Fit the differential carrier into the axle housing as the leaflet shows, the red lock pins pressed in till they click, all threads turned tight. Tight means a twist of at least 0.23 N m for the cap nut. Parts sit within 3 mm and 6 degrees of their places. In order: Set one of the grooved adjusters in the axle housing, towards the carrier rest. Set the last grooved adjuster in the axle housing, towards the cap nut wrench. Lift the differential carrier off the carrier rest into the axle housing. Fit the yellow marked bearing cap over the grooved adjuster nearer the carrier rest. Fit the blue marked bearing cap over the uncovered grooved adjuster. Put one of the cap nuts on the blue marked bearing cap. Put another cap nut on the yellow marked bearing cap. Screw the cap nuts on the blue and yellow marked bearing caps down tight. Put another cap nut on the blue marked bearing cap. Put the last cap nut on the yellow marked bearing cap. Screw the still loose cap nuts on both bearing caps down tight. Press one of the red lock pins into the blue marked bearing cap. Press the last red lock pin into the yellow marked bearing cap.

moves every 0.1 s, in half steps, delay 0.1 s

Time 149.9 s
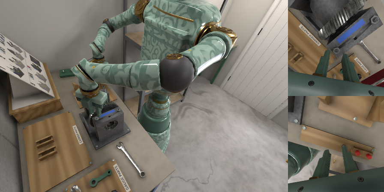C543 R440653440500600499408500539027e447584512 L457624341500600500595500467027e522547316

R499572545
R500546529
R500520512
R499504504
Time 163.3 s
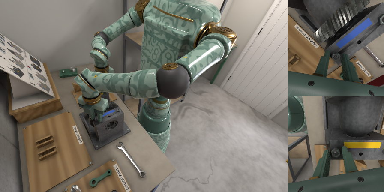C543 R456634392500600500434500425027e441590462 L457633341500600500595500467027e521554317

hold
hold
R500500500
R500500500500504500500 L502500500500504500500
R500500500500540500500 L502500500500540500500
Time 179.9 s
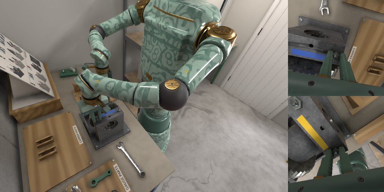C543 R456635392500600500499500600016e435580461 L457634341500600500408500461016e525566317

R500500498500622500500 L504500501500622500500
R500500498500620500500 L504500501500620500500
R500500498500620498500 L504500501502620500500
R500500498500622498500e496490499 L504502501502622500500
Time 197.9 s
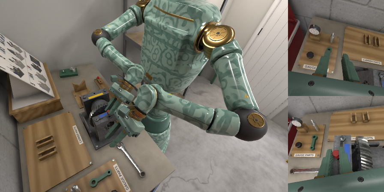C543 R469627346448564443426500568014e448575428 L478616305441569459443500582027e578574302

R500508500
R502506500
R502506502
R500504502
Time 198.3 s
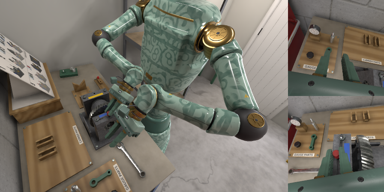C543 R469629346448564443426500567014e449576428 L478616305441569459443500582027e578574302

R500504502
R500504500
R500506500
R500508500
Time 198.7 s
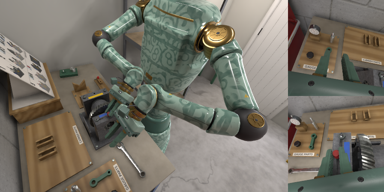C543 R469630346449564443426500567014e449577428 L478616306441569459443500582027e578574302

R500508500
hold
hold
R498510502
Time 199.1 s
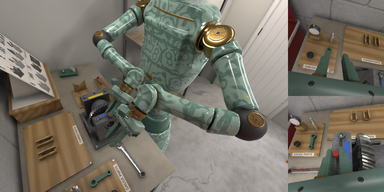C543 R469630346448564443426500567014e449577428 L478616306441569459443500582027e578574302

R498516502
R498518500
R498520500
R498524500
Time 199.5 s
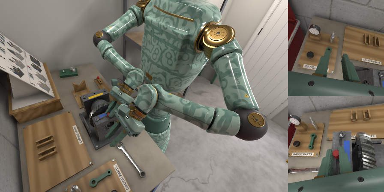C543 R469632346448563443426500567014e450578428 L479615306441569459443500582027e578574302

R498526500e503502496
hold
hold
R498512502
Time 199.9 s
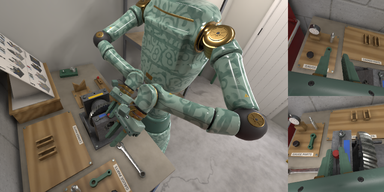C543 R469633346447563442426500567014e450578428 L479616306441569459443500582027e578574302

R498504502
R498502502
hold
hold
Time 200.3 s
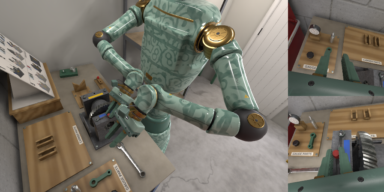C543 R469633346448564443426500567014e449577428 L478616305441569459443500582027e578574302

R498502500502502498513
hold
hold
R502500502
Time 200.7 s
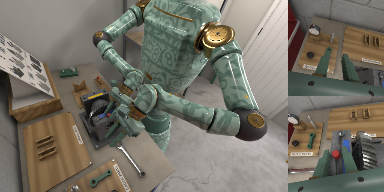C543 R469633346448565444427500568027e450577428 L478616305441569459443500582027e578574302

R500478508
R494442519
R480428547500504502500
R464448589500514500500
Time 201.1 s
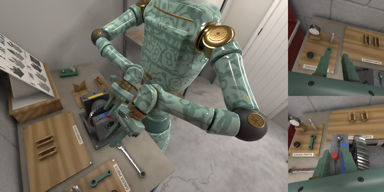C543 R468625349448565444427500568027e447575429 L478616305441569459443500582027e578574302

R451476619500520500500
R449496630500522500500e457508591
R449508632500524502500e464508597
R447512632502524502500
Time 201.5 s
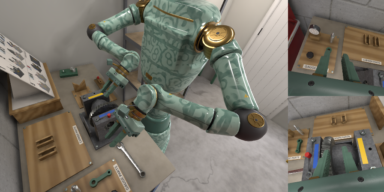C543 R457621376440564452438501578027e436575450 L478616306441569459443500582027e579574302

R441512629502524500500
R430512623500524500500
R425514619500524500500
R423518617502522500500e491470616
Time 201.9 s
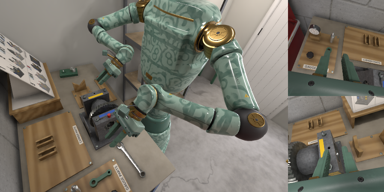C543 R443624402433565462451501587027e431573474 L478616306441569459443500582027e579574302

R431528617502522500500e502472611
R445542619502522502500e513482605
R464558625500522502500e523494597
R486570630500522500500
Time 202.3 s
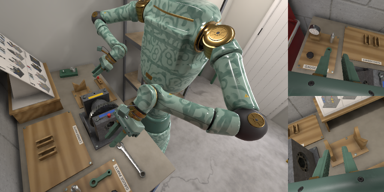C543 R432630424429564472464500593027e432569492 L478616305441569459443500582027e579574302

R500580631500524500500
R506586630502524500500
R502584619502520500500e537518557
R493576603500518500500
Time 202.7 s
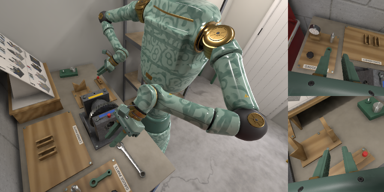C543 R432650453425564485481500598027e441572511 L478616306441569459443500582027e579574302

R487564583500516500500
R488548561500514498500
R492532539
R498514518500504500500
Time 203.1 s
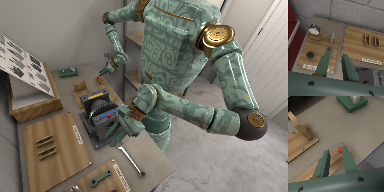C543 R429660467424565492490500600027e444574515 L478616306441569459443500582027e578574302

hold
hold
hold
hold
hold
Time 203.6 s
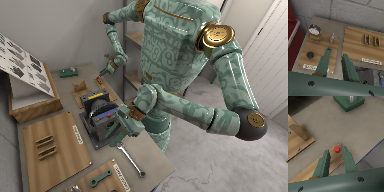C543 R430661468424564493491500600027e444574515 L478616306441569459443500582027e578574302

R500498498
hold
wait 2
R488518500
R478534500
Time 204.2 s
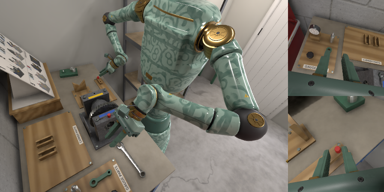C543 R429661468424564493491500600027e444574514 L478616306441569459443500582027e578574302

R474536499
R476528499e503512495
R486516499e504508501
R496504501e503502505
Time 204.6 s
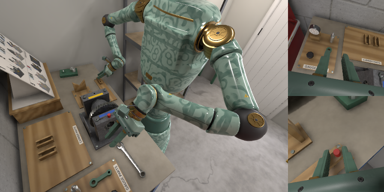C543 R424668467424564493491500600027e444577512 L478616305441569459443500582027e578574302

hold
hold
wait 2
R502500502
hold
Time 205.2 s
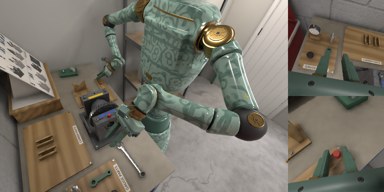C543 R424668467424564493491500600027e444577513 L478616306441569459443500582027e578574302

hold
hold
R502500500502500500473
hold
R500500500500500500500
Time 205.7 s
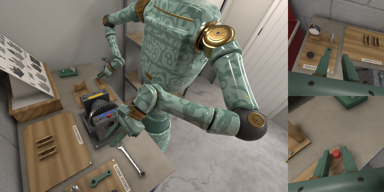C543 R424668467424564493491500600015e444577512 L478616306441569459443500582027e578574302

hold
R501478496
R502438488500496500500
R505406466500490500500
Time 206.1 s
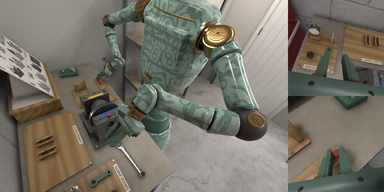C543 R424665467424564493491500600014e445574515 L478616306441569459443500582027e578574302

R511394437500484500500
R515398407500480502500e484476491
R515412385500478502500e471494461
R513422374500478500500e465504442
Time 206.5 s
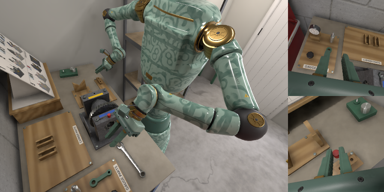C543 R427644452425564484479500598014e442569514 L478616306441569459443500582027e578574302

R514426372500478500500e463506429
R518430373500476500500e465506421
R523434374498476500500e469506412
R530446371498478500500e471508400
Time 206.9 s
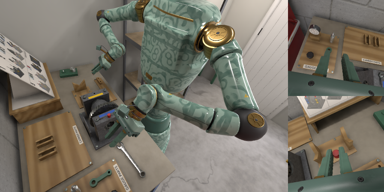C543 R430630426429565472463499593014e434570498 L478616306441569459443500582027e578574302

R536462371500478500500e478512387
R540484373500478500500e489516385
R544502384498480500500e499520394
R540512404498482500500
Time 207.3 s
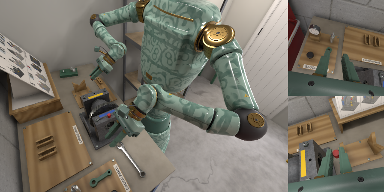C543 R437623399434565462449499586014e431573474 L478616305441569459443500582027e578574302

R529512426498486500500
R515508454498492500500
R506504481
hold
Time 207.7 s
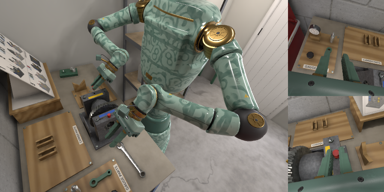C543 R442626385437564456442500582014e433575465 L478616305441569459443500582027e578574302

R502500502
hold
R500502500
R500504500500498500500
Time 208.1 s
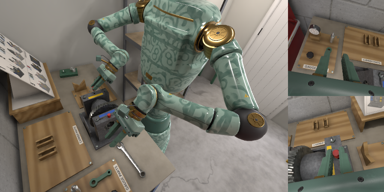C543 R443626385438564456442500582014e433575465 L478616306441569459443500582027e578574302

R500508500
R498510500
R500510500
R502508500
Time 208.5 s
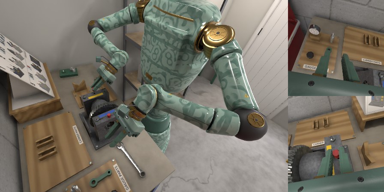C543 R442628385438564455442500581014e433576465 L478616306441569459443500582027e578574302

R502506500
R500504502
R500504502
R500504500
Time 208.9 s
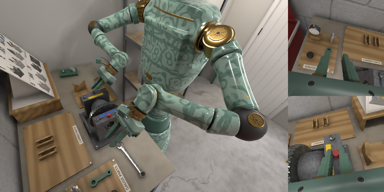C543 R442629385438564455442500581014e433576465 L478616306441569459443500582027e578574302

R502506500
R502508500
R502508502
hold
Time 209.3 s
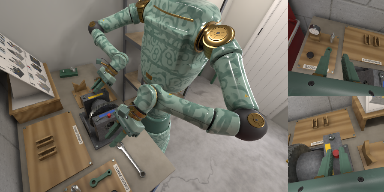C543 R442630385438564455442500581014e434577465 L478616306441569459443500582027e578574302

hold
hold
R500510502
R500516502
R500520502
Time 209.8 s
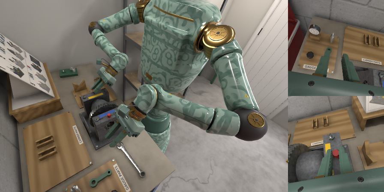C543 R442631385438564455442500581014e434577465 L478616306441569459443500582027e578574302

R500520502
R500524502
R500526500
hold
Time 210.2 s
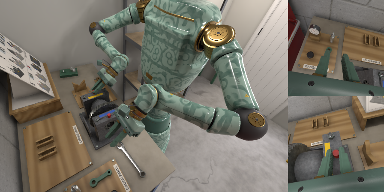C543 R442631385437562454442500581014e434578465 L479615306441569459443500582027e578574302

R500524502505500495500
R500510502
R502502502
R502500502
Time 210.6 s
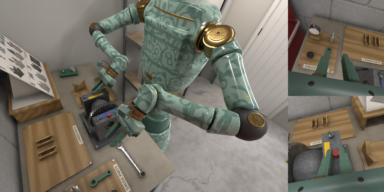C543 R442633385437563455442500581014e434578465 L478616306441569459443500582027e578574302

hold
hold
R502500502500500500513
hold
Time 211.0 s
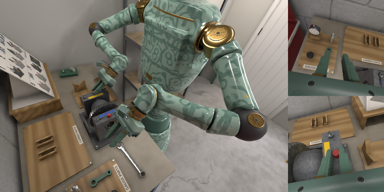C543 R442633385438564455442500581017e434578465 L478616305441569459443500582027e578574302

hold
hold
R498494500
R493464505
R481434512e480456518
